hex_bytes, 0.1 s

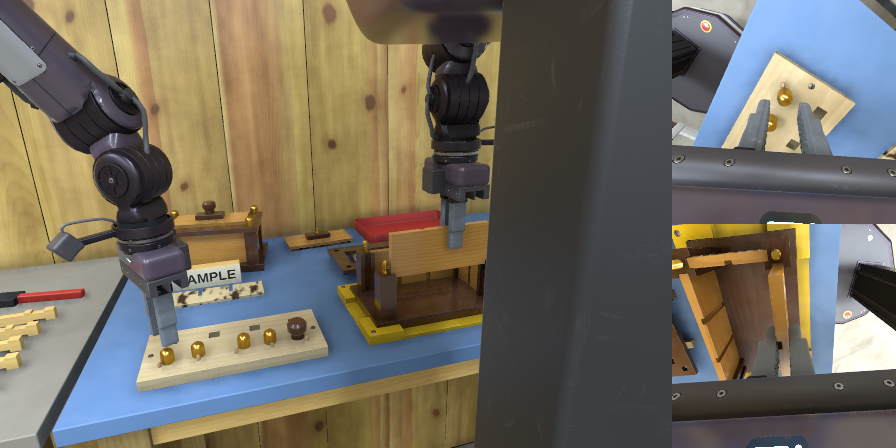R 170 218 615, 0 100 0, 25 0 -97, 9. L -239 287 491, 1 100 0, -66 0 75, 27. Base. Camera 351, -1 29 96, 100 4 0

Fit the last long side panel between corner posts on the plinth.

8057FD824800800800FF3800800800800800800C0A800800800
